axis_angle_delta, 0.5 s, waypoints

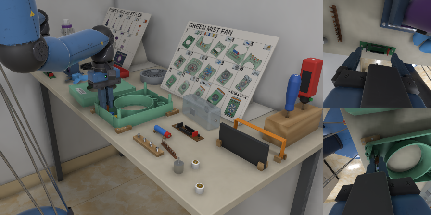R 361 -35 44, 0 0 -100, 100 -2 0, 13. L 359 536 42, 0 0 -100, -4 -100 0, 88. Base. Camera -55 -854 451, 57 71 -42, 78 -62 0

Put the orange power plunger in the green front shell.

right position: 0.0 0.0 -1.5; rotation: 0.49 -0.87 -0.02 0.1; gripper: 0.7
left position: 0.0 0.0 0.0
base: 0.0 -0.1 0.0
